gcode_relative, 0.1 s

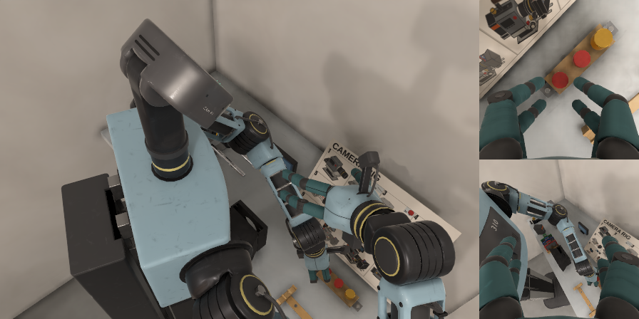R 281 -108 586, 4 84 -54, 96 -18 -22, 112, tips 19 -66 131, 19 66 131, -19 66 131, -19 -66 131. L 402 -75 47, 27 -13 -95, -43 -90 0, 38, tips 18 27 131, 19 -27 131, -19 -27 131, -19 27 131. Base. Camera 19 -397 1113, 23 58 -78, 93 -36 0

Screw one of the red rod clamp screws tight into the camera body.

T2 G91 G1 X-0.3 Y-0.8 Z-4.3 A0.0 B0.0 C0.0 S37.9
